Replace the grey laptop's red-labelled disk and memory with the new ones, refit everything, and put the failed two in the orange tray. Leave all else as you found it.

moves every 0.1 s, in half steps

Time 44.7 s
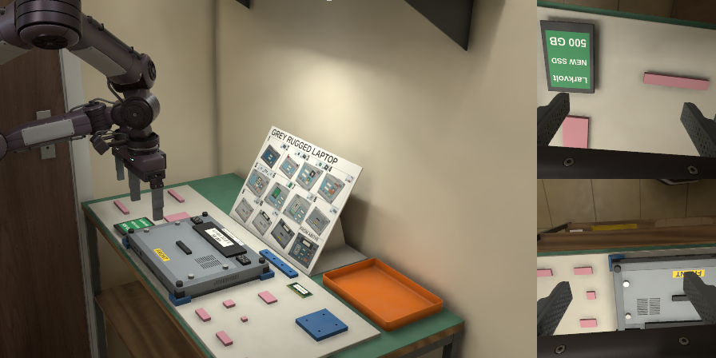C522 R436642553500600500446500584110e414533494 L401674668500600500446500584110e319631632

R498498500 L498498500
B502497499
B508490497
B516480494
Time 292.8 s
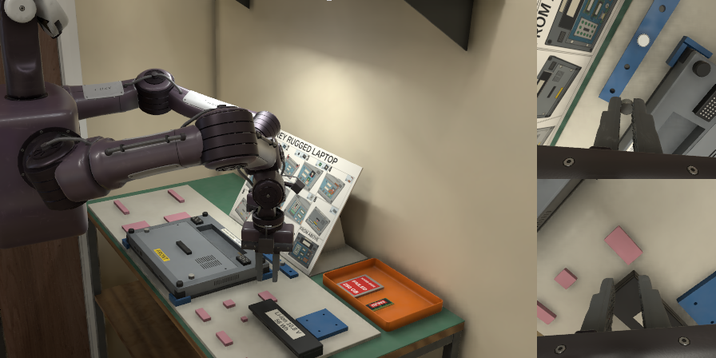C522 R501683552500600500600500494023e482580487 L499683606500600500447500415011e431593623

R505500531500468500500 L435500532500466500500e467486577
R508500547500474500500 L434500534500464500500e462482569
R509500559500470500500 L434500534500464500500e460482562
R512500563500468500500 L432500532500464500500
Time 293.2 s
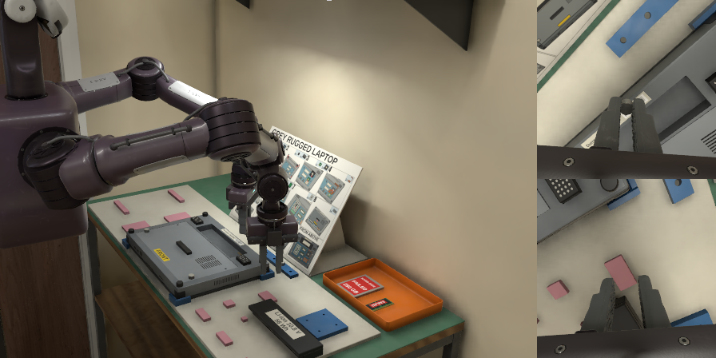C522 R504684563500600500599500517023e482580497 L485683613501600501472501404011e422589640

R512498563500468500500 L432498532500464500500
R512500563498466499500 L432500532499464502500
R512500563501466498500 L433500531499464502500e456488544
R513500564501466498500 L432500532500462500500e452484542
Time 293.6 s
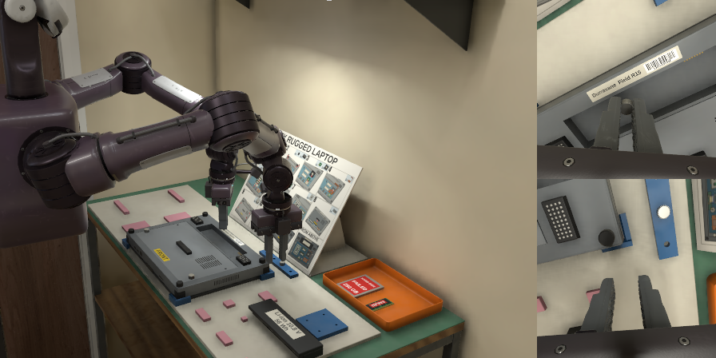C522 R507684577500600500591500541023e481580512 L471683621500600500500500400011e412587652

R513498561500466500500e490524569 L433500531500462500500
R511498560500466500500e487530569 L435502532500464500500
R511502557500470500500 L435500532500464500500
R509508546501476498500 L435498532500464500500
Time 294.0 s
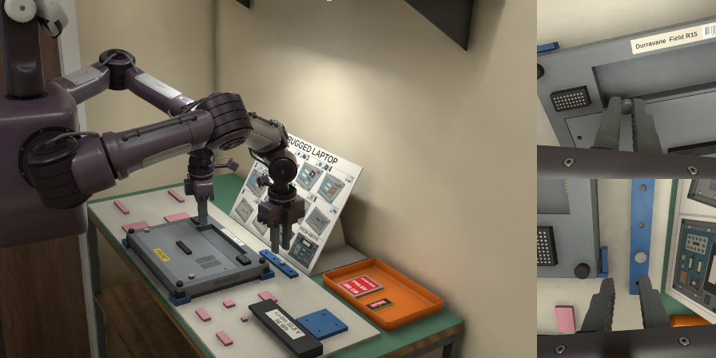C522 R510684591499600500578501562023e478584527 L457683628501600500528500404011e399588662

R507516535501482498500 L435498532500464500500
R503530517500488500500 L435500529500464500500
R501536506e498544520 L437500529499466502500
R501524498 L449500523500472503500
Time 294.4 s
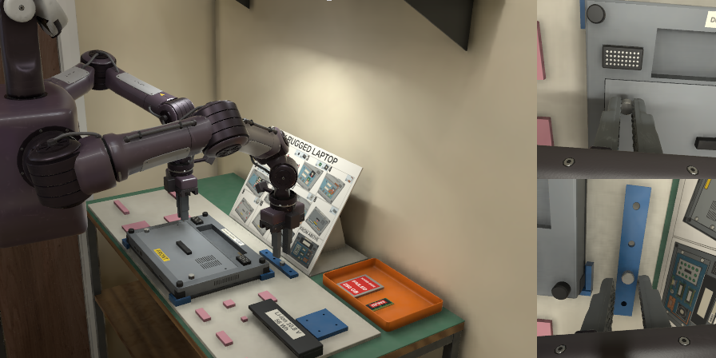C522 R510690595500600499573501568023e476590533 L445684634501600500550499413011e385590670

R500508497501500498500 L464500516502480501500
L480498508500488500500
L492498501500496500500
L500498497
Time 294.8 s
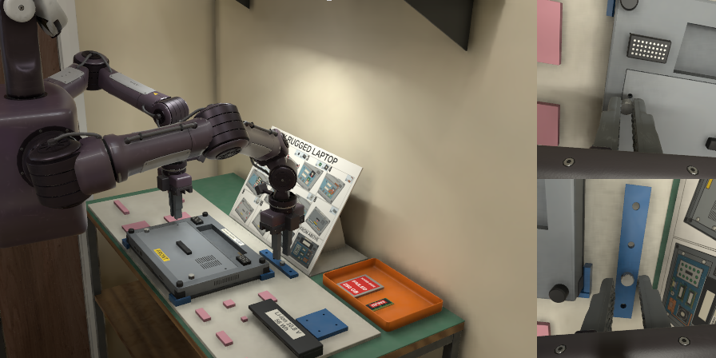C522 R510691595500600500573500568023e476591533 L440684637500600500558500419011e379590671

hold
hold
hold
R499498494 L501498496
R500498493 L504498495
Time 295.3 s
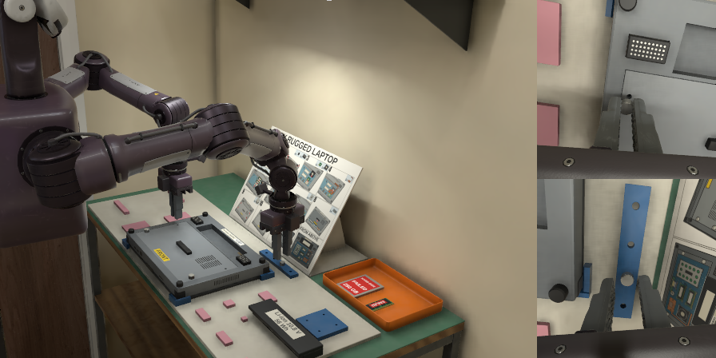C522 R510691595500600500573500568023e477591533 L440684637500600500558500419011e380590671

L504498495
R499498494
hold
hold
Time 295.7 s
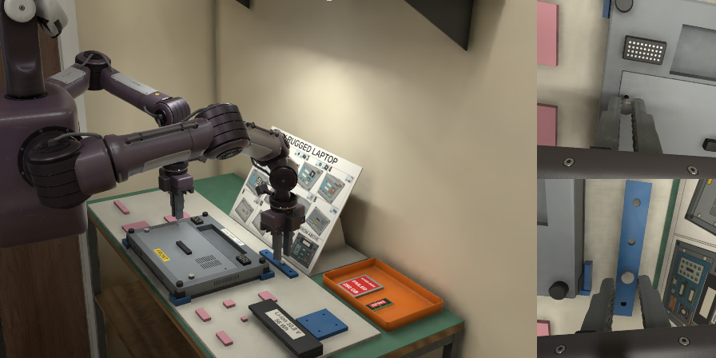C522 R511691594500600500573500568023e477591533 L441684636500600500558500419011e380590671

R498510499 L500498497500466500500e507496497
R498522499 L500498497500432500500e508486496
R498526499 L500498497500422500500
R500520497 L498498499500428500500e503502500
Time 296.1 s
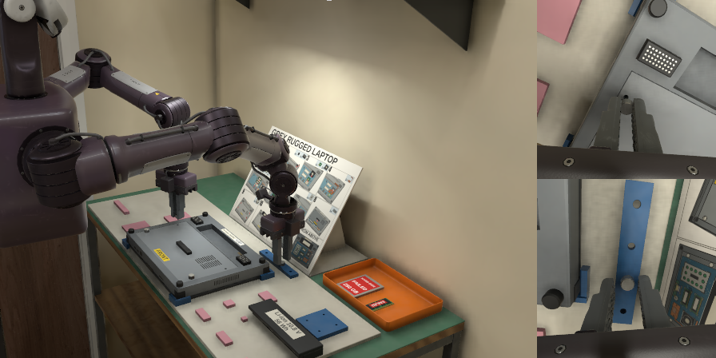C522 R511695594500600500573500568023e476594534 L441684636500600500585500447011e381589671

R498510496 L498498499500454500500
hold
hold
R498498499500500500477
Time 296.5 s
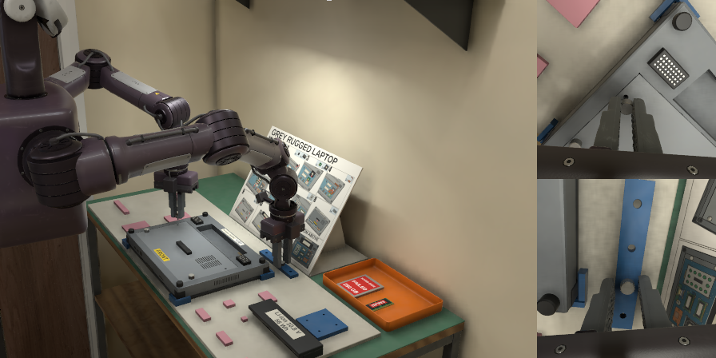C522 R511697594500600500573500568023e476594534 L441684636500600500594500466011e381589671

hold
hold
hold
hold
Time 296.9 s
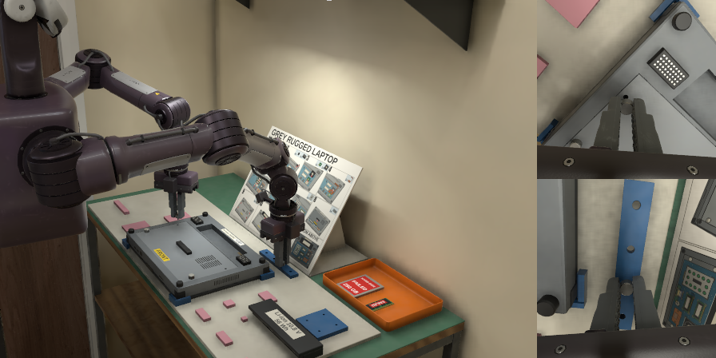C522 R511697594500600500573500568011e476595534 L441684636500600500594500465011e381589671

hold
R498498496
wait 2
R498472496 L497498498500466500500
R498444496 L497498498500430500500
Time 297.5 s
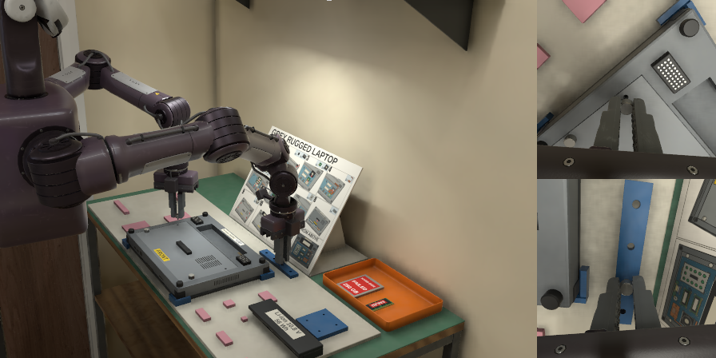C522 R511693594500600500573500568011e476593534 L441684637500600500598500483011e380590671

R495436494500496500500 L498498496500410500500e508492496
R487446491500492500500 L500498497500402500500
R475466484500484500500 L501498498503398500500e510500497
R460486476500476503500 L500498497502396501500
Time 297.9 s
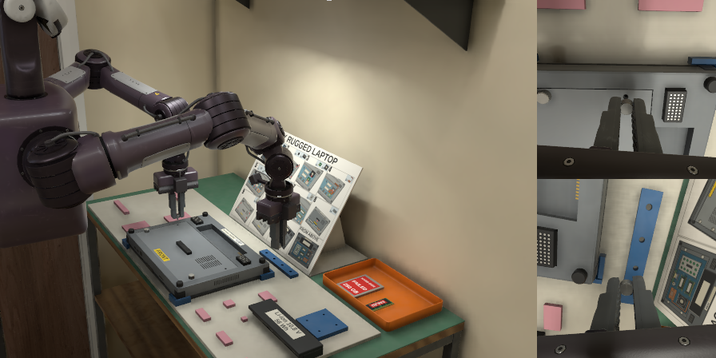C522 R507683592500600500567500574011e477585529 L441684636500600501584500554011e381589671

R449498471499470502500 L500498497500394500500e507494497
R445500467500464500500 L498500499498394499500e501490498
R440500467500462500500 L498498499500396500500
R440500467500462500500 L497498498500396500500
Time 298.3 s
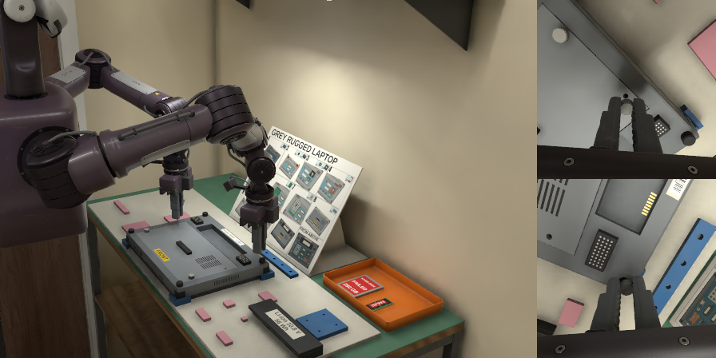C522 R496683587500600500548500588011e479580521 L441684636500600500530500595011e381589671

R443502466500462500500 L500498497500396500500e507500497
R443502466502462501500 L500498497500396500500e508490496
R440502467500462503500 L500498497501406498500
R445500467499464502500 L498498496501422498500
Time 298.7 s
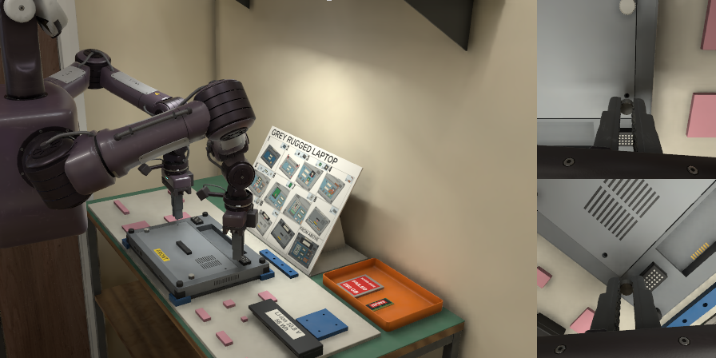C522 R482684579500600500517500599011e479576515 L441684636500600500450500587011e381589671

R454500474500470500500 L498498499500454500500
R465500480500478500500 L498500499500484500500
R481500489
R494500495 L500498497500500500500
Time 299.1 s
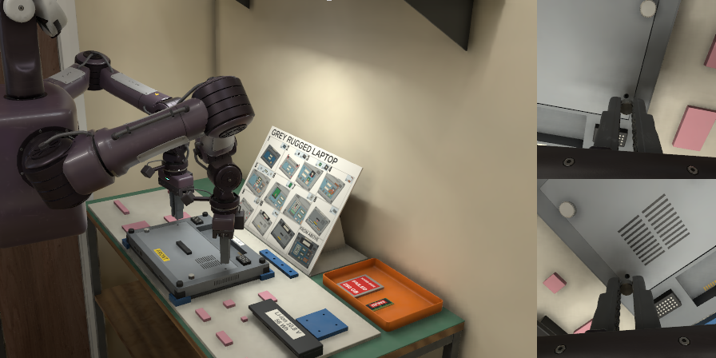C522 R476684576500600500504500600011e479574512 L440684636500600501439500579011e380590671

R500498497500500500500
R500498497
hold
hold
R498510499 L498508499e507496497
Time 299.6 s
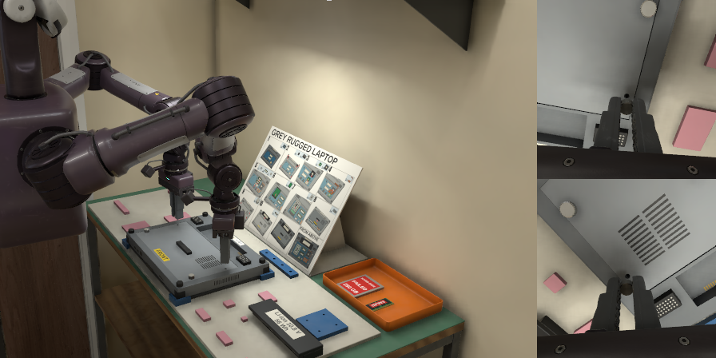C522 R476684576500600500504500600011e479574512 L441684636500600500439500579011e381590671

R498518499 L498518499
R498518499 L500518497
R500514500 L500514497
R498510499 L498510499
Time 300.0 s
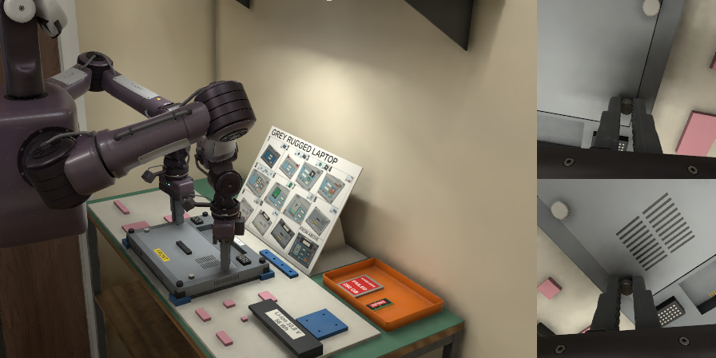C522 R476688576500600500504500600011e480576514 L441688636500600500439500579011e382591671

R498508499 L498508499
hold
R500504497 L498502496
hold
hold
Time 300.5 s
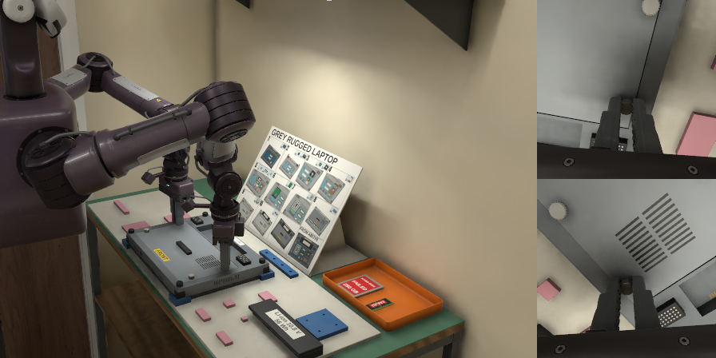C522 R476689576500600500504500600011e480577514 L441689637500600500439500579011e382591671

R500504497500532500500 L498502496500532500500
R500504497500568500500 L498502496500568500500
R500504497500590500500 L498502496502592501500e511488495
R500504497500600500500 L497500498502604501500
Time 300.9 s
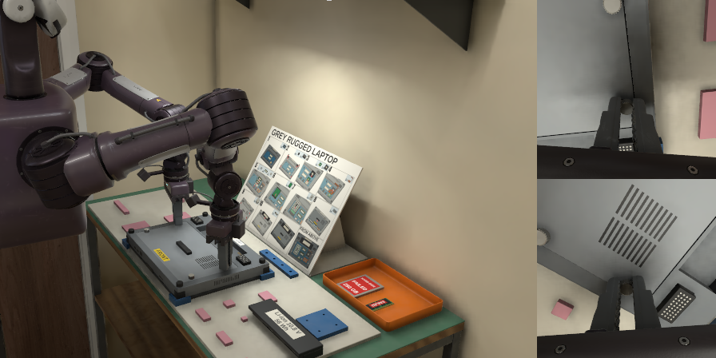C522 R476689576500600500544500590011e481580513 L441689636501600500477500597011e382590671

R498504496500604500500 L498500496500608503500
R498502496500606500500 L497500498502606501500e510482493
R498502496500606500500 L497500498502608501500
R498502496500606500500 L497500498502608501500
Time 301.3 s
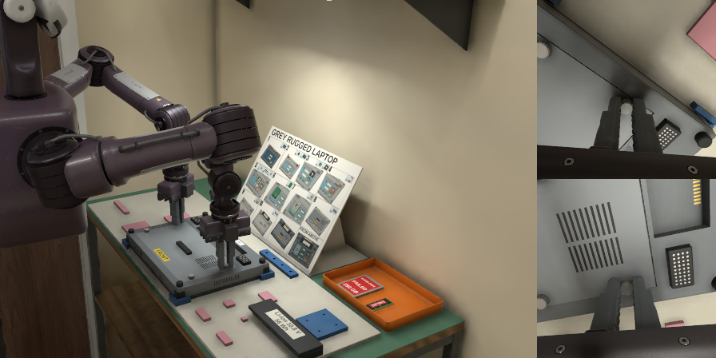C522 R476689576500600500595500532011e483586510 L441689636500600500555500584011e383587670

R498502496500606500500e505524496 L498500499502606501500
R498502496500606500500 L498500499500606500500
R498502496500606500500 L498500499500608500500e503498500
R498502496500608500500e502512497 L498500499500608500500
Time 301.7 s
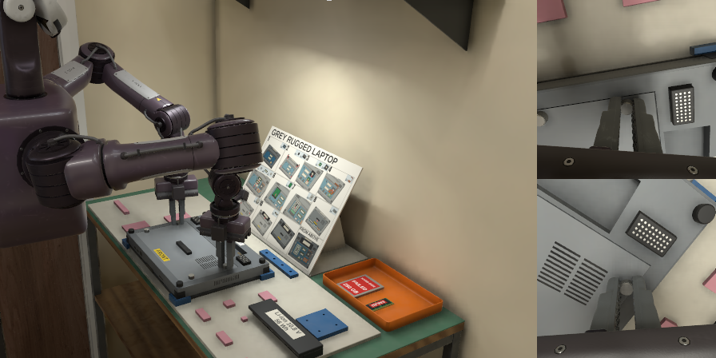C522 R477689576500600500589500455011e484591508 L440689636500600500598500518011e384585669

R498502496500606500500e500502503 L500500500501606498500e505496496
R498502496500606500500e500504503 L500500500501606498500e503506500
R498502496500606500500e499500504 L500500500502608501500
R497502498500606500500 L500498500500608500500
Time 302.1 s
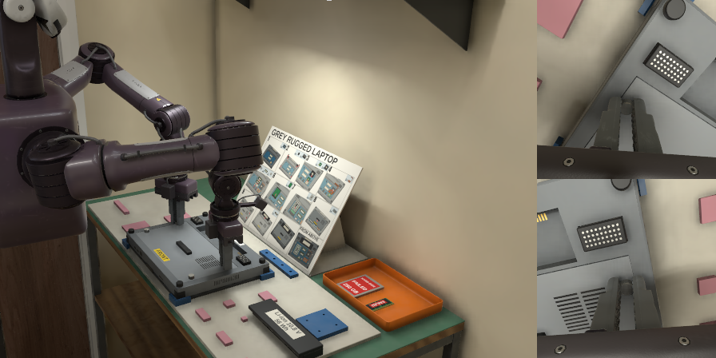C522 R477689576500600500540500408011e484591508 L440689636500600500586500450011e384584669

R497502498500606500500e499500504 L501498498500606500500e502508501
R497502498500604500500 L501498498501606498500
R497502498500604500500e500506503 L501498498501608498500
R497502498502606501500e499498504 L501498498500608500500e506504499
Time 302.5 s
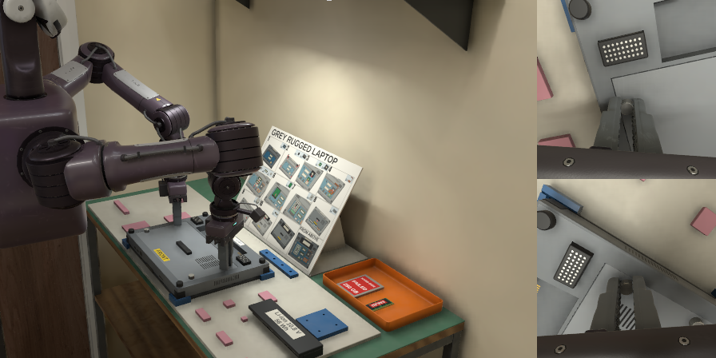C522 R477689576501600500454500411011e484592508 L440689636500600500513500401011e384584669

R497500498502606501500 L501498498500606500500
R497500498502606501500e500502500 L500498497500606500500
R497500498502606501500e499500504 L501498498500608500500e503504500
R497500498500604500500e499498504 L500498497501608498500
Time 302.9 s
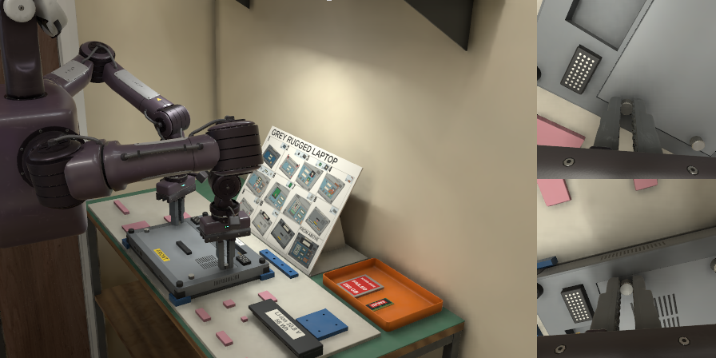C522 R476689576500600500407500462011e484591508 L440689637500600500445500416011e384585669

R497500498500604500500e499500504 L500498497500606500500
R498500499502606501500e500504503 L500498497500608500500e507504497
R498500499502604501500e499502504 L500498497500608500500
R498500499500602500500 L500498497500606500500e503500500
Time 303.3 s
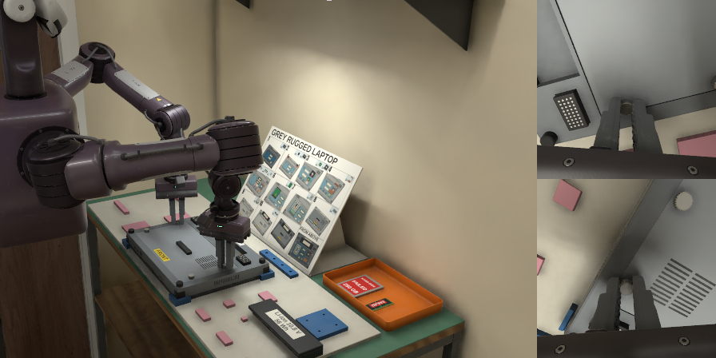C522 R476689576500600500408500540011e484591508 L440689637500600501402500482011e384584669

R498500499500594500500 L500498497500596500500
R498500499500580500511e504518495 L500498497500580500512
R500500497500546500500 L500496497500546500500
R500500497500516500500 L500496497500516500500
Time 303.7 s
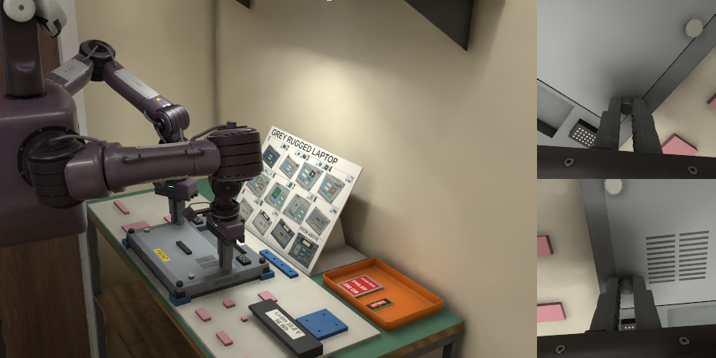C522 R476689576500600500450500587012e485594507 L441689637500600500411500546011e384583668

hold
hold
L497500498
R498498499
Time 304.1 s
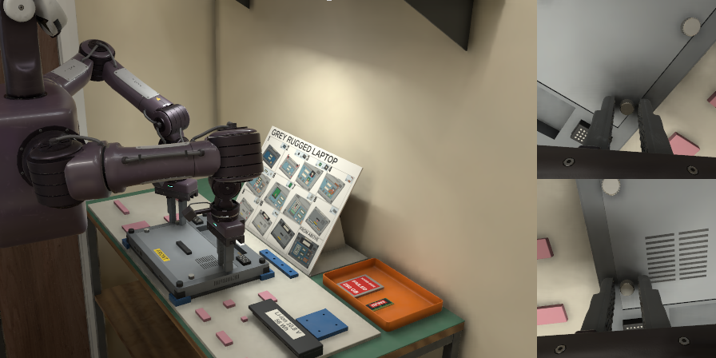C522 R476689576500600500453500588022e485594507 L441689636500600500412500548023e384583668

hold
hold
hold
R500498497500466500500 L500498497500466500500
R500500497500430500500e498486506 L500498497500430500500
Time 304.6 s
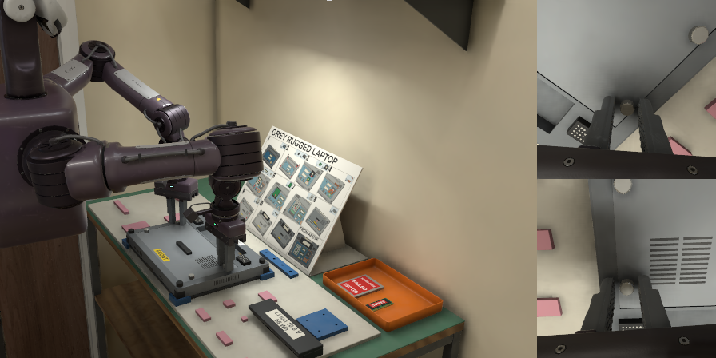C522 R476689576500600500444500583022e485594508 L441689636500600500408500539023e384583669

R498500499500410500500 L498498499500410500500
R497498498500400500500e496476509 L498498499500400500500
R498498499500394500500 L498500499500394500500
R498498499502392501500e493476513 L498498499500394500500
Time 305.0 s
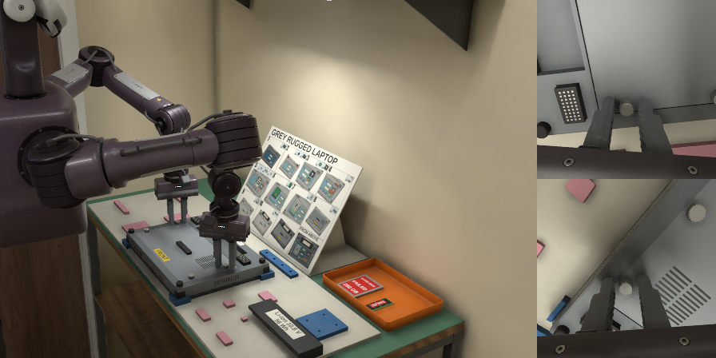C522 R476689576500600499403500524022e484589509 L441689636500600500405500467023e383587670

R498500499502394501500 L498498499500394500500e502512501
R500498497501394498500 L500498497501392498500
R500498497501394498500 L500498497501392498500
R498498496500394500500e490476517 L497500498500394500500
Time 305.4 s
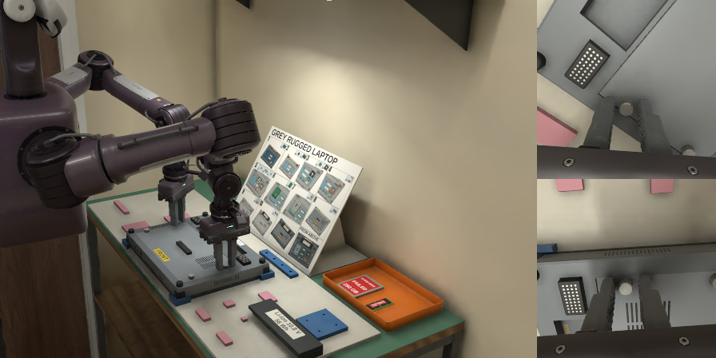C522 R476689576500600500422500438022e482583511 L441688636500600500468500405023e382590671

R498498499500392500500 L498500499500394500500
R498498499500394500500e487472518 L498498499500394500500e503508502
R498500499500394500500 L500498497500394500500
R500500497500392500500e495488506 L500498497501394498500
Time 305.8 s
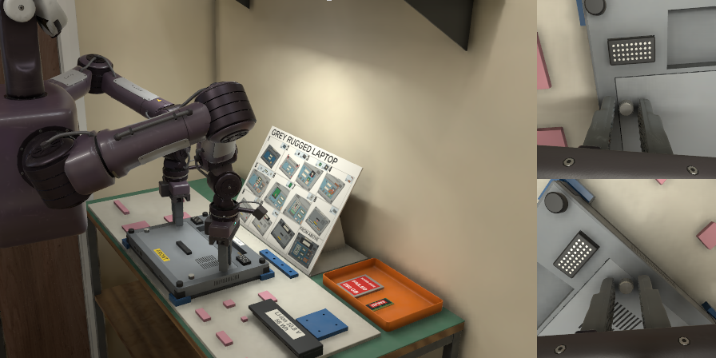C522 R476689576500600500491500400022e480577514 L441689636500600500546500411023e382593671

R500498497500394500500 L498498499501392498500
R500498497500394500500e500502503 L500498497500392500500
R498498499500394500500e503506500 L500500497500394500500e507498497
R500500497502394501500e503506500 L498500499500394500500e506488495
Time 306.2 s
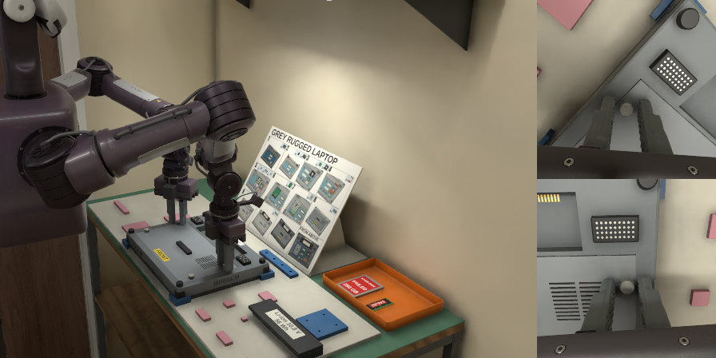C522 R476689576500600499566500424022e480576514 L441689637500600500596500472023e381594671

R500500497502392501500e499498502 L500496497500394500500
R500500497500392500500e500502503 L498498496500394500500
R498498499501394498500e502506501 L498500499500392500500e504502498
R498498499501394498500e500502503 L498498499500392500500e505494496
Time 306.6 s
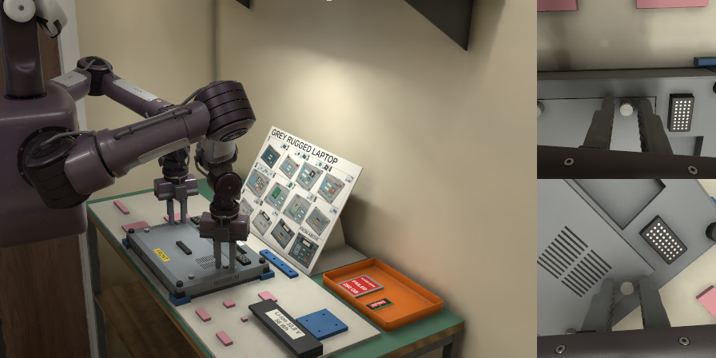C522 R476689576500600500600500495022e480576514 L441689637500600500586500550023e381594671

R500498497500394500500e500502503 L500496497500394500500
R500498497500394500500e499500504 L500498497500394500500
R500500497500392500500e502506501 L498500499500392500500e506500499
R498500499500392500500 L498500499500392500500e508492496
